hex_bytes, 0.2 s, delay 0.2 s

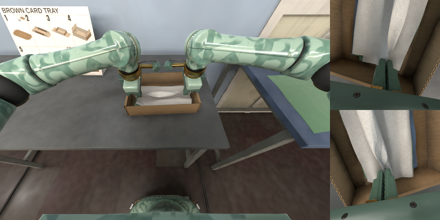R 91 344 345, -3 98 20, -6 -20 98, 2. L -111 342 330, -1 98 20, 4 20 -98, 2. Base. Head 0 54. Camera 399, 0 81 58, 100 0 0

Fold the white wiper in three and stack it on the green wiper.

8047B0841800800800FFF7FC854840800800800FFF800800800800800
